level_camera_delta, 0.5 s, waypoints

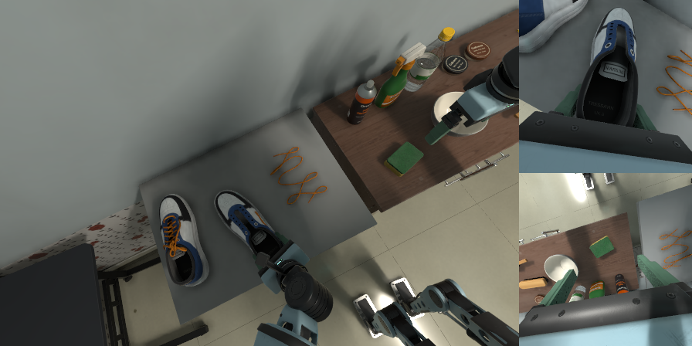R 353 483 257, 0 100 0, -92 0 -39, 110. L -54 693 33, -43 77 47, 73 -2 69, 74. Base. Camera 744, -11 94 33, 99 11 0

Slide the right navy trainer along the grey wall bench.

R500500500 L497499480500515501536
